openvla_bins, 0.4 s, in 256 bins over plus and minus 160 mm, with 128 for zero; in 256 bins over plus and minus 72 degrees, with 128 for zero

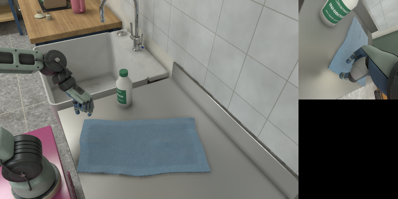R -253 50 915, -12 88 47, 99 16 -5, 19, tips 12 18 105, 13 61 105, 5 37 62, -8 34 56, -18 33 50. Camera 719, 3 -74 -67

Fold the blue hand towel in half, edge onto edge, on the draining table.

128 133 132 144 171 150 60 128 128 128 128 128 128 128 128 128 128 128 128 128 128 128
